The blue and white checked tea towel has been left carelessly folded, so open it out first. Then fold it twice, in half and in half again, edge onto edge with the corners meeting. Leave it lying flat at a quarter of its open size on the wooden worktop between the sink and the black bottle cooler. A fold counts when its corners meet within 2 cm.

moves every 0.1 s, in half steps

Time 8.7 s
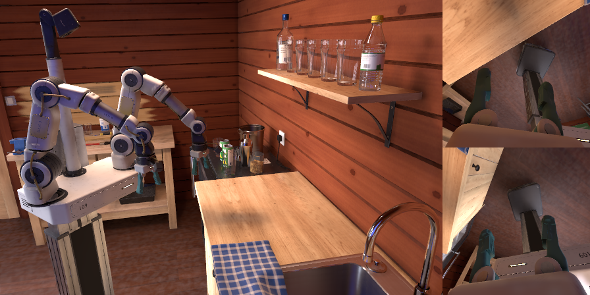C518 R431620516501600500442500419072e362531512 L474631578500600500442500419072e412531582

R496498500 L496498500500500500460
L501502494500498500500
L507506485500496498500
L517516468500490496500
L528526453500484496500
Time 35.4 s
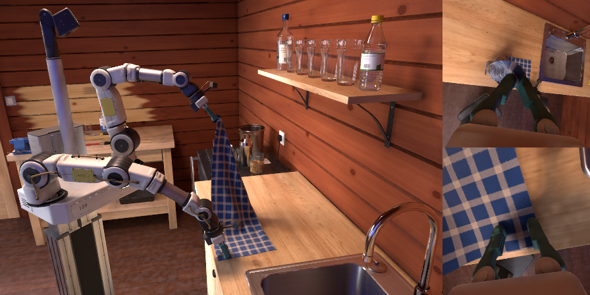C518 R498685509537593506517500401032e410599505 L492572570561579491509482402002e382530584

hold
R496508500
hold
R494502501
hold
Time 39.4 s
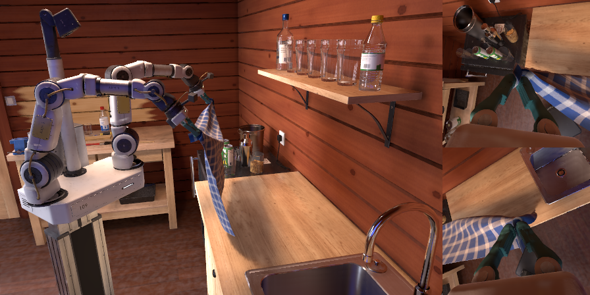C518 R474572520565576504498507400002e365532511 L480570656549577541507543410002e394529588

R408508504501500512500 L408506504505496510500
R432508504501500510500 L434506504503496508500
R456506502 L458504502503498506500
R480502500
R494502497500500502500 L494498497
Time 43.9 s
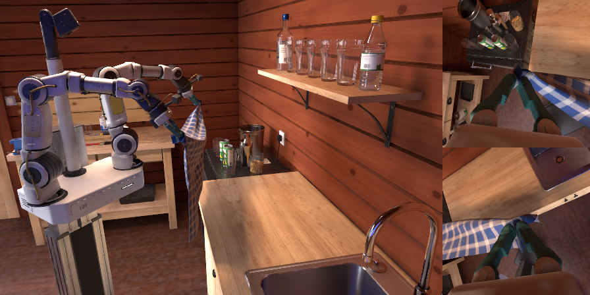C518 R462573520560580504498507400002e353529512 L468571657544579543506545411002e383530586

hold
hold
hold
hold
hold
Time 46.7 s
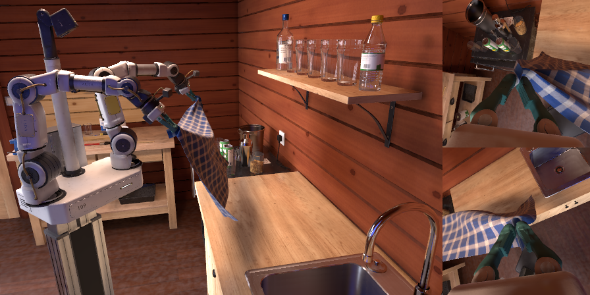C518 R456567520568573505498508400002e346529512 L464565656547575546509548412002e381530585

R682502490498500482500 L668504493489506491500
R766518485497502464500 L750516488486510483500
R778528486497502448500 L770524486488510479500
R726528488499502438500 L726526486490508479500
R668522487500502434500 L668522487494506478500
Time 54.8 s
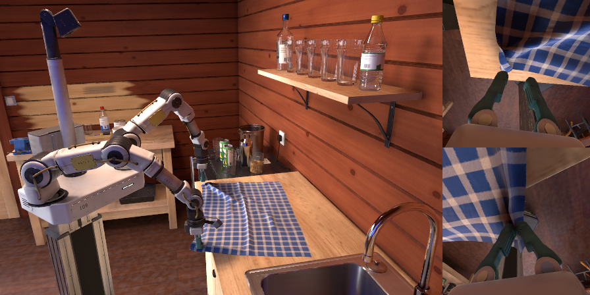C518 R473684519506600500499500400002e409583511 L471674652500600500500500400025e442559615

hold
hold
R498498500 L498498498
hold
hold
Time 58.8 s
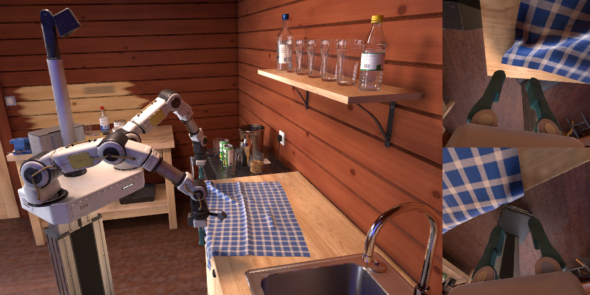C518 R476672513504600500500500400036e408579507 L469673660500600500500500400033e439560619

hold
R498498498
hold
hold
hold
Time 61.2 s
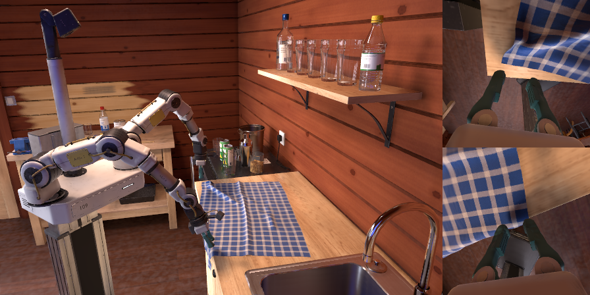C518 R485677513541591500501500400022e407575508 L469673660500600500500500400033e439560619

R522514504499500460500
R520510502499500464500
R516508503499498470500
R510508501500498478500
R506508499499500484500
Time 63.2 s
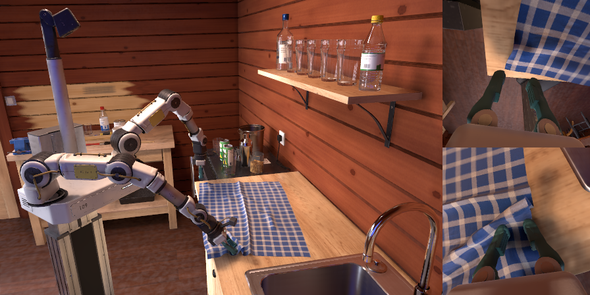C518 R507685514564577501501500400022e411598511 L469673660500600500500500400033e439560619

R500476498502500500514
R492470499508504495500
R480472500513508493500
R468470501523512488500
R460468501531514485500
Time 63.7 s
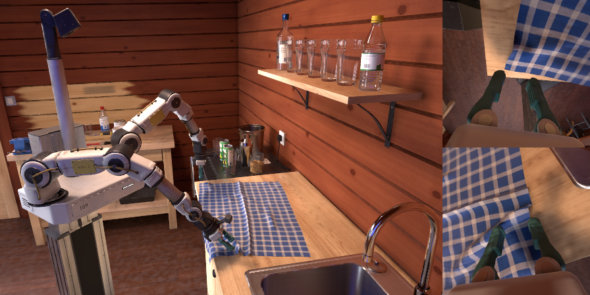C518 R503678514569573505496511401036e410589508 L469673660500600500500500400033e439560619

R458474500535516483500
R456484500537516483500
R456492500537516483500
R454498502537516483500
R454500500537518483500
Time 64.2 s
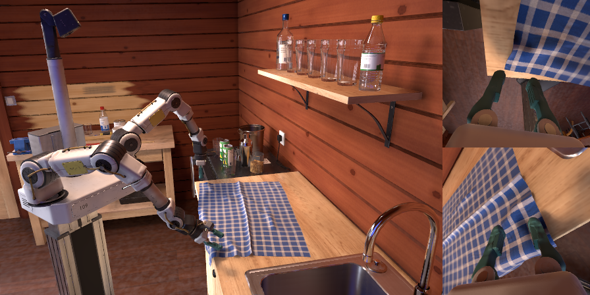C518 R493676514579559515486541410036e407582495 L469673660500600500500500400033e439560619

R456502500537516483500
R454502500537516483500
R454502500537516483500
R456500498537516483500
R456502498537516483500
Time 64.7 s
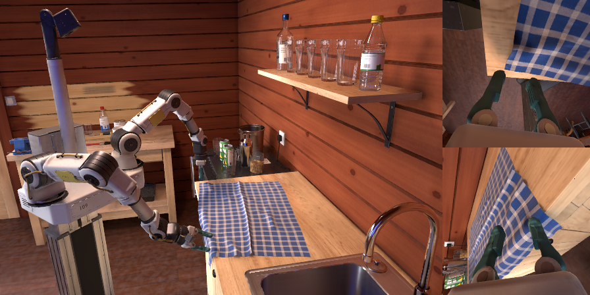C518 R482676513589542519482569430036e403586482 L469673660500600500500500400033e439560619

R454502498536518481500
R454502498534518481500
R456504498534518481500
R460508498537516483500
R468514497537516483500
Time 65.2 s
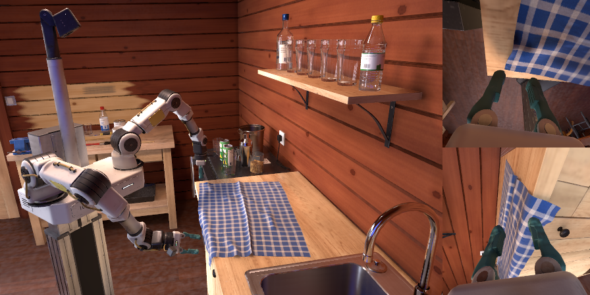C518 R472677513596524515485589457036e399596473 L469673660500600500500500400033e439560619

R478520498535516483500
R484524499534516481500
R486526499534516481500
R486526497535518483500
R486526497535516483500
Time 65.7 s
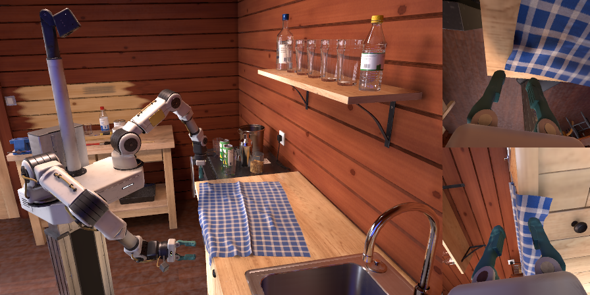C518 R469684512600507505494599487036e395613471 L469673660500600500500500400033e440560619

R488522499529514485500
R490516499521510490500
R494508501512506495500
hold
hold
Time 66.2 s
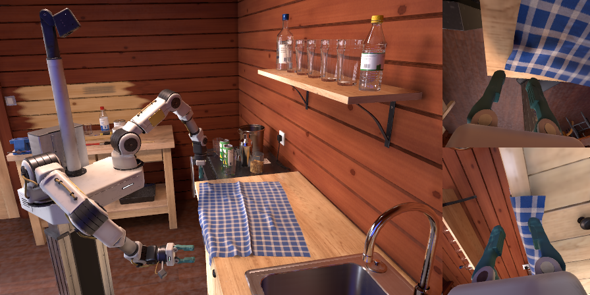C518 R468687512600500500500600500036e393622473 L469673660500600500500500400033e440560619

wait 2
R498498498492500499497
R500500498484498497500 L498500498
R502502500474496498500 L498502498
R502504500466496497500 L498504496500498500500
R502504500460496498500 L498504496
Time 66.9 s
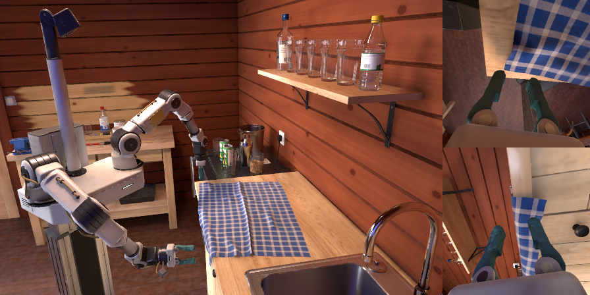C518 R468687512600499501501599487036e395622475 L469673660500600500500500400033e440561619

R502504500460496498500 L496504496500498500500
R502504500460496498500 L496504498
R504504502462496497500 L496504496500498500500
R504504500460496498500 L498504496
R504504502460496498500 L498504496500498500500
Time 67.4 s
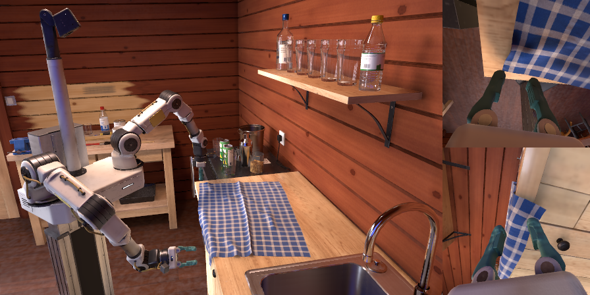C518 R470689513600497506505587452033e397621479 L469675659500600500502500400033e440561619

R502504500462496497500 L498504496
R502506502462496497500 L496504496500498500500
R502506500462496497500 L496504496
R504504500460496498500 L498504498500498500500
R504504500462496497500 L498504498500498498500
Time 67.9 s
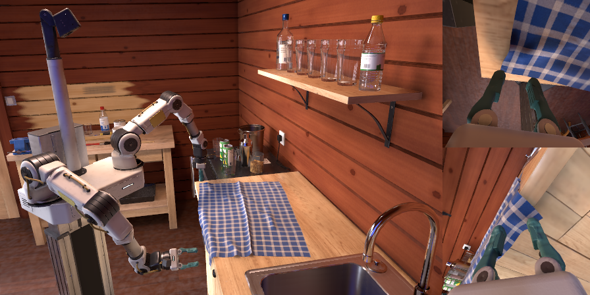C518 R471691513599497510510566426033e400620482 L469676659499600500503500400033e441562620

R504504500462496497500 L498504498
R502504500462496497500 L496504496500498500500
R502504502460496498500 L498504496
R504506500460496498500 L498504496500498500500
R504506500462496497500 L498504496
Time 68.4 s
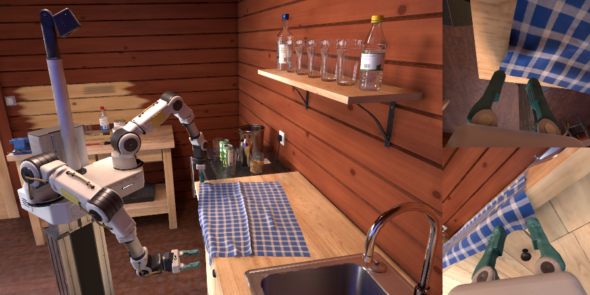C518 R472692513599499515514537408033e402619486 L469678658500600500505500400033e441563620

R502504500470498499500 L496502496500498500500
R502502502478498498500 L496504498
R518500502488498499500 L496514500
R535498505 L498524500
R539498507498500500500 L498528498
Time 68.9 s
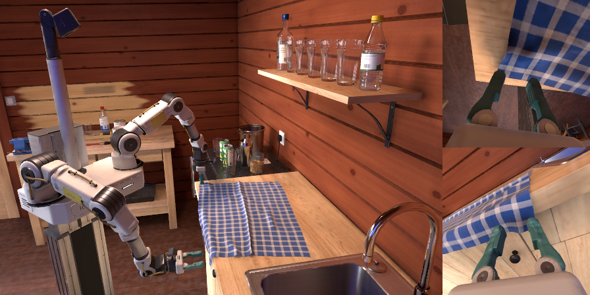C518 R477693513599500517516521404033e403620489 L469681658500600500506500400033e442565621

R533498505 L498524498e512522503
R524498504 L498518498
R516498503 L496514498
L496508500
R500498500
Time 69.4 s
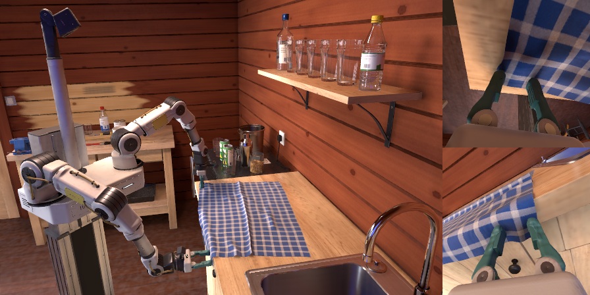C518 R483693515599500517516520403033e403621492 L469686658500600500505500400033e444569621

hold
hold
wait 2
R500498500
hold
hold
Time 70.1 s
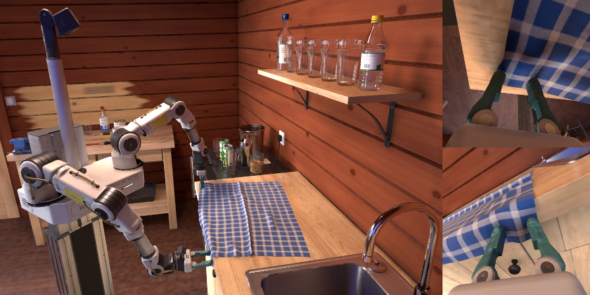C518 R483693515599500516516520403033e403621492 L469686658500600500505500400033e444569621

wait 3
R500498502
R502498502
R504498502
hold
R504496502500500500490 L498502500500500500490
R502496502500500500490 L498502500500500500490
R502496502500500500490 L498502498500500500490
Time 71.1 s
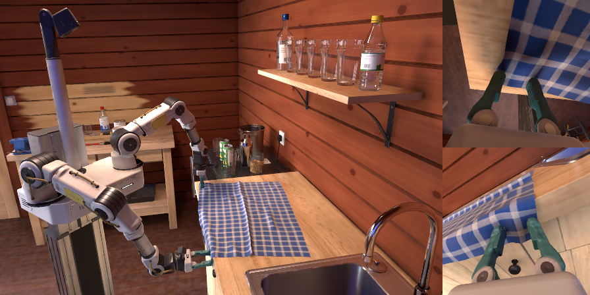C518 R483693515599500517516520403033e403621492 L469686658500600500505500400033e444569621

L498502498500500500490
R502496502500500498490 L498502498500500500490
R502498502500500498490 L498502498500500500490
R502498502500500500491 L498500498500500500491
R502498500500500500494 L498500500500500500493
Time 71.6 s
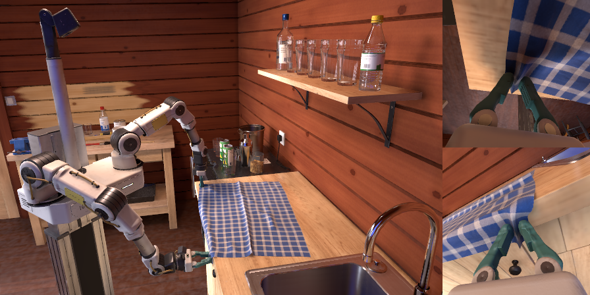C518 R484693515599500517516520403007e403622493 L469686657500600500505500400007e444569621

L498500500
R502496498500500500495
L498500502
R502498498
R502498498 L498502502
hold
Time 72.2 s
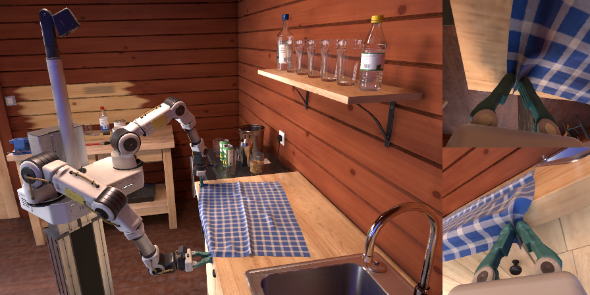C518 R484693515599500517517520403002e403621493 L469686657500600500505500400004e444569621

L498500502
R504498498
hold
L498502502
hold
R502498498
L498500502
R504498498
L498502502
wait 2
R502498498 L498500502
hold
R504498498
L498502502
hold
R502498498
L498500502
R504498498
L498502502
hold
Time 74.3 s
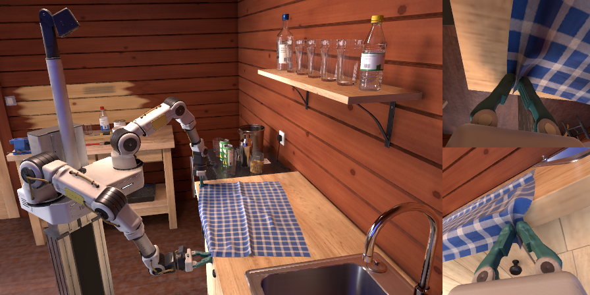C518 R484693515599500517517520403002e403622493 L469686657500600500505500400004e444569621

R502498498
L498500502
R504498498
hold
L498502502
hold
R502498498
hold
R504498498 L498500502
hold
hold
L498502502
R502498498
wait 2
R504498498 L498500502
R504498500 L498500498
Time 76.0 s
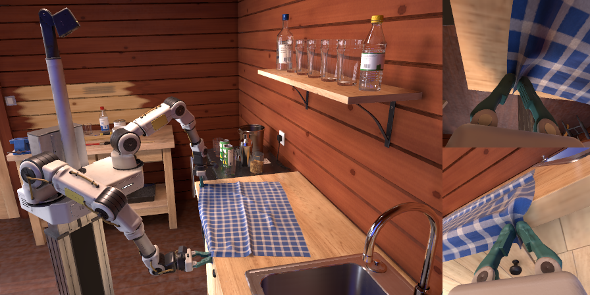C518 R484693515599500517517520403002e403622493 L469686657500600500505500400004e444569621

R502496504 L498502496
R501496506 L499502492
R501496508 L499500492
R503496508 L499502492
L497502494500500500495
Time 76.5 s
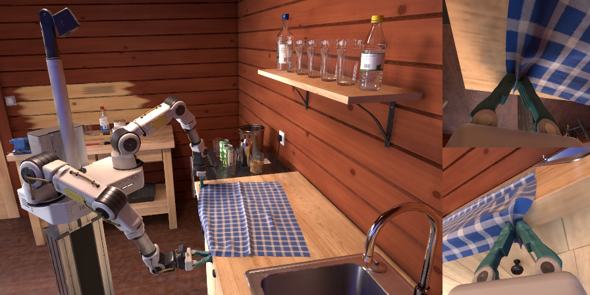C518 R484693517599501516516520403002e403621493 L469687656500600500505500400003e444569621

R502496504
hold
hold
R502496502
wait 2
R498486502500500502500 L498492498
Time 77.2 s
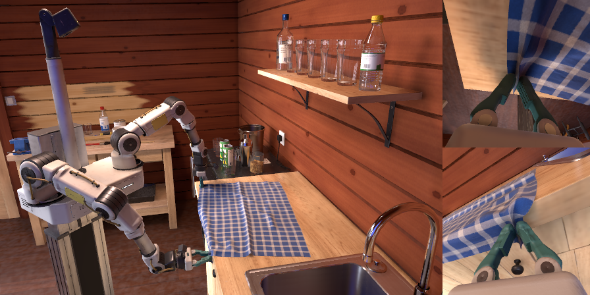C518 R484693517599501517516520403002e404621493 L469686655500600500505500400002e444569621

R494474501499502506500 L500480498
R490456499495502514500 L500458500
R484438497492502521500 L500438500502500498500
R482416498490502525500 L502418500502500496500
R484404497490502527500 L504406500504500496500
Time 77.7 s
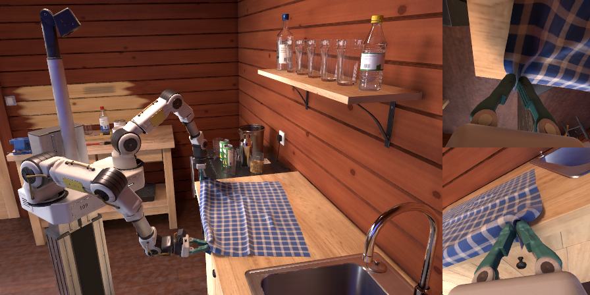C518 R481679517598517514511517402002e406602488 L470673655502600501505501400002e441560617

R490394499490504525500 L508400501504502496500
R492392501490504525500 L512400503505502493500
R496390500488502525500 L514398503505502493500
R496390500488502523500 L512396503505502493500
R496390500490502523500 L512396503505502493500
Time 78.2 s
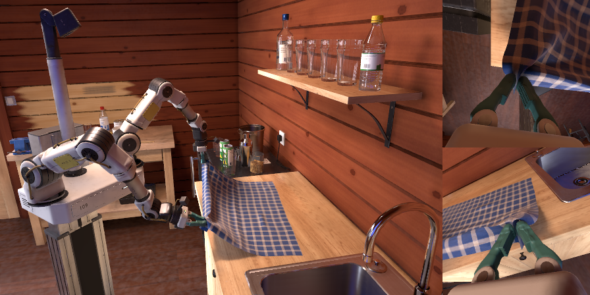C518 R480653517592537509506509401002e401569488 L473649656507600506504506400002e433546608

R496390502490504523500 L512398503507502491500
R496388500490504523500 L510398503507500491500
R496388500492502523500 L508396501509500489500
R494388501494502521500 L504394502511500487500
R494388499496500518500 L500392500515502485500
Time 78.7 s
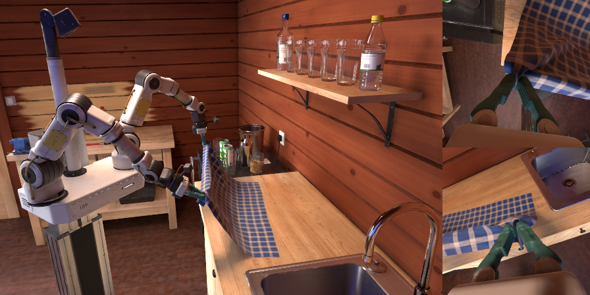C518 R479627517584554504503502400002e385544499 L476623657516598514504513401002e421536599

R492388499497500516500 L496392500517500482500
R494390499499500516500 L492394501517500482500
R494394503499500514500 L492400499517500482500
R494402503499500512500 L492408501517500482500
R494406501499500510500 L494412501515500485500
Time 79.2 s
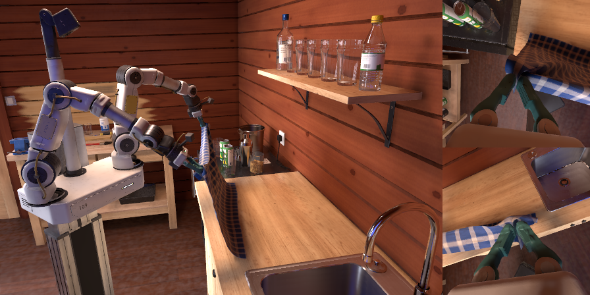C518 R478602517576565504504502400002e369534515 L475599657530591527507526404002e405530591

R494408497499500510500 L494410501515500485500
R493412495499502510500 L494412499515500485500
R493422495499502508500 L494422497513500485500
R494438497499502506500 L494438499511500489500
R496452496 L496452500509500491500
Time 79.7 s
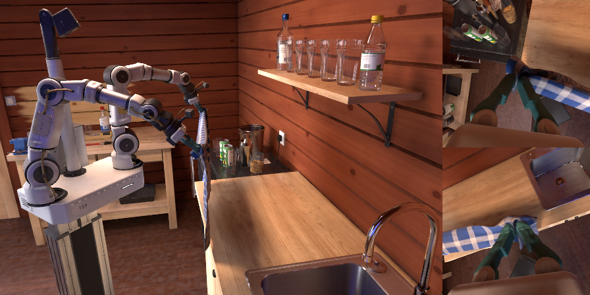C518 R477584517572570503503502400002e363532518 L474580657540584536510535407002e394529587

R496464498500500502500 L496464500507500493500
R498476498 L496474498
R498486498 L496486498502500498500
hold
hold
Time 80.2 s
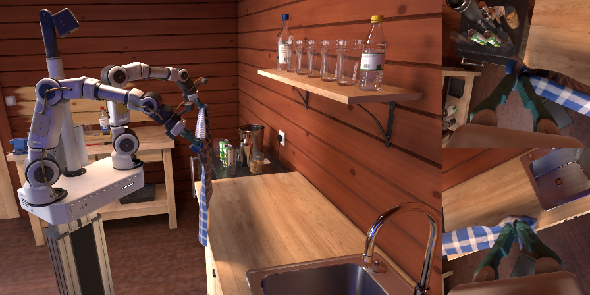C518 R477579517571570503503502400002e362532518 L473576657542582538511537408002e391529586

hold
R496498498
hold
hold
L498496498
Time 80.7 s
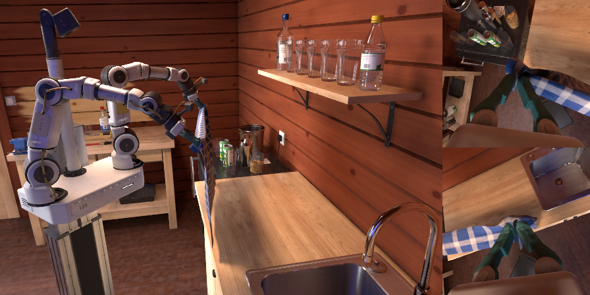C518 R477579517571570503503502400002e362532518 L473576657542582538511537408002e391529586

hold
hold
hold
hold
hold
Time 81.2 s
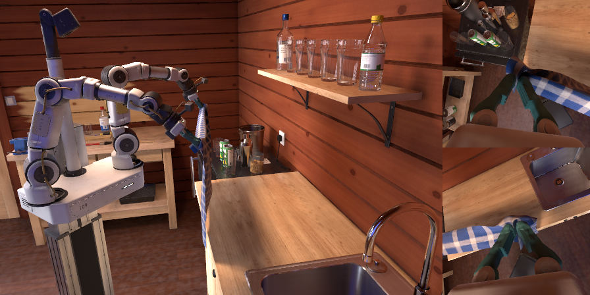C518 R477579517571570503503502400002e362532518 L474576657542582538511537408002e392529586

hold
hold
hold
hold
hold
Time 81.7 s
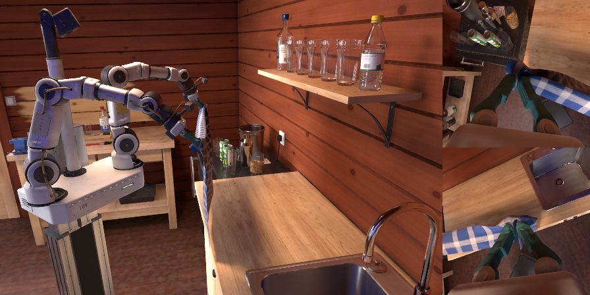C518 R477579517571570503503502400002e362532518 L474576657542582538511537408002e392529586

hold
hold
hold
hold
hold
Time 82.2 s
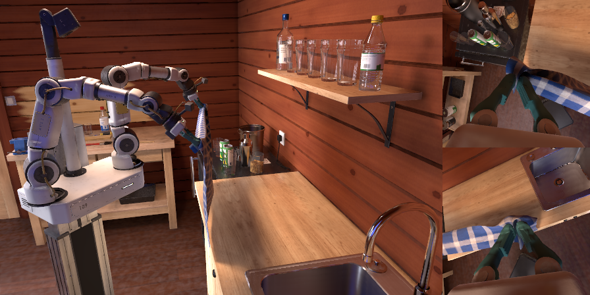C518 R477579517571570503503502400002e362532518 L474576657542582538511537408002e392529586

hold
hold
hold
hold
hold
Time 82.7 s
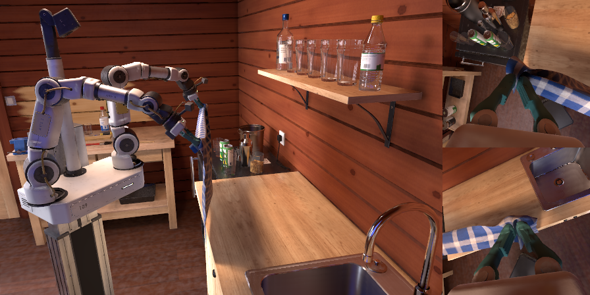C518 R477579517571570503503502400002e362532518 L474576657542582538511537408002e392529586

hold
hold
hold
hold
hold
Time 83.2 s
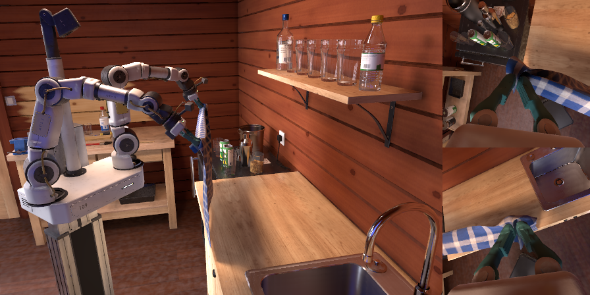C518 R477579517571570503503502400002e362532518 L474576657542582538511537408002e392529586

hold
hold
hold
hold
hold
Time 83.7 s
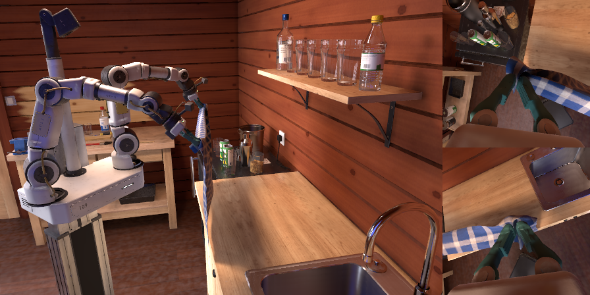C518 R477579517571570503503502400002e362532518 L474576657542582538511537408002e392529586

hold
hold
hold
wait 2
R508502499500500498500 L506500499
R520506498500500496500 L520504500500500498500
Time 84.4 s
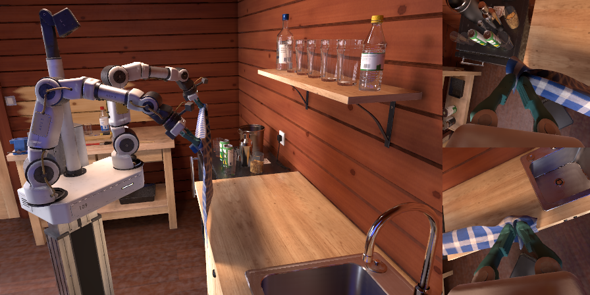C518 R477580517571570503503502400002e363532518 L474576657542582538511537408002e392529586

R542514498499500492500 L542510500498500498500
R560520499499500486500 L560518499496502498500
R576530501498500482500 L576526499492502499500
R584536499498500480500 L584532499492502499500
R586544498500500478500 L586540500492502501500
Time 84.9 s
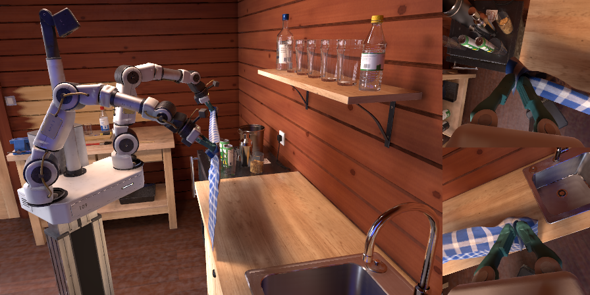C518 R493586517578563503503501400002e376538521 L489582657543584534510532406002e406530590

R584546499500500476500 L584546499492502501500
R582550499500500474500 L582548501492502499500
R580552499500500474500 L580550501494502499500
R576554499502500472500 L578552501494502499500
R574558500501500470500 L576556501
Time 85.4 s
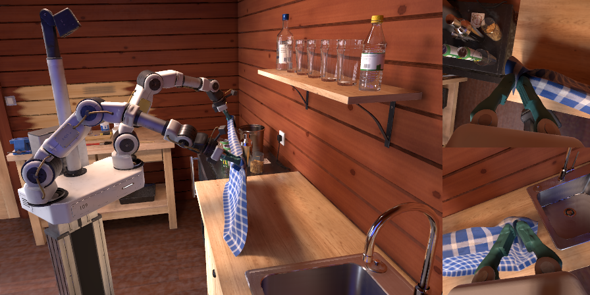C518 R514599518589546503503500400002e393551516 L511594658542586527509526404002e426537597

R572560500501500468500 L572558502496500498500
R568562498501500466500 L568562500496500498500
R560564497501500466500 L560566501496500498500
R550568496501500468500 L550572502496502500500
R534576497500500476500 L538576503496502502500
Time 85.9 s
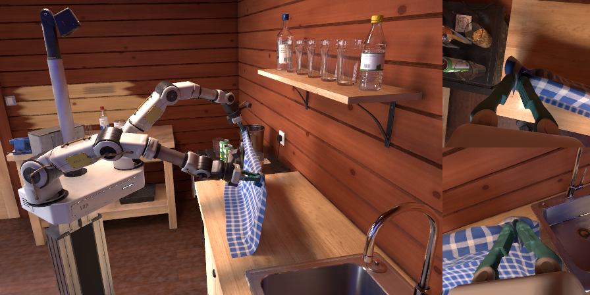C518 R531615518597522503503501400002e407576503 L528611658542588524508523403002e441550603

R520584498501500488500 L526584502496500504500
R504584500500500504500 L510584501495500507500
R490584499500500518500 L494584501495500510500
R480578500498500528500 L480578500493500513500
R474568500499500534500 L474570500493500513500
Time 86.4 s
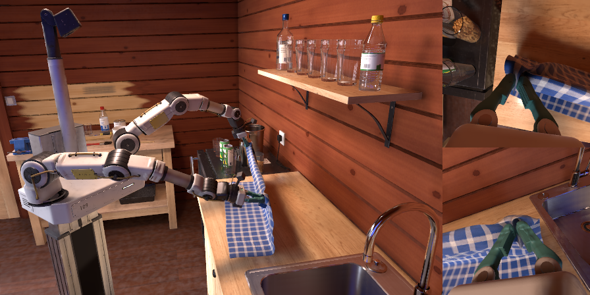C518 R533636518596527503503501400002e410593505 L531632658535591520506519402002e448562607

R468562501499500538500 L466564499493500513500
R466554499498500540500 L462558499495500512500
R466546497498500540500 L460554500495500512500
R466540497499500538500 L460554500493498513500
R460546498500502540500 L456558498493498515500
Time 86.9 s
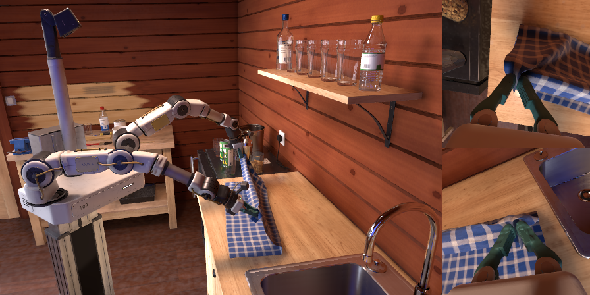C518 R527650518582557504504501400002e410592517 L523648658525596515504514401002e450566609

R453550496498502540500 L450558498493500515500
R445554495497500538500 L440560499491500515500
R437556495497500536500 L432560498489500517500
R429560496499500536500 L426562498490500519500
R428558498499500536500 L424564499490500519500
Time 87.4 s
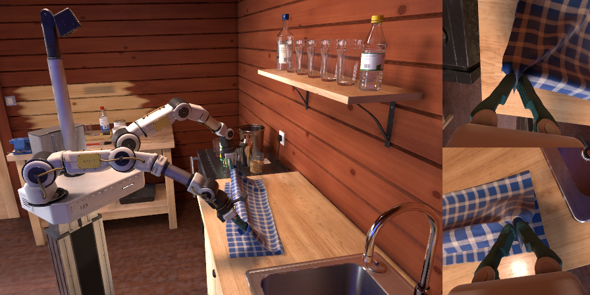C518 R514664518560580502503500400002e410593521 L508663658512599507503507400002e450569612

R434554498499500532500 L430558498489500517500
R442546497498500528500 L440550497491500513500
R455534496500500520500 L454536498493500511500
R470522497499500514500 L468522499
R484510497 L482508500498500504500
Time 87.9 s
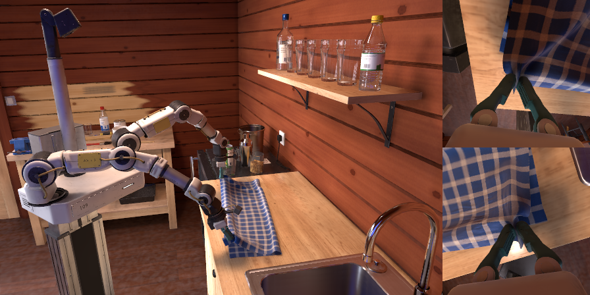C518 R502675517542591501503500400002e410594522 L496675657501600501503501400002e450573616

hold
hold
hold
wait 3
R494498499 L498498502
hold
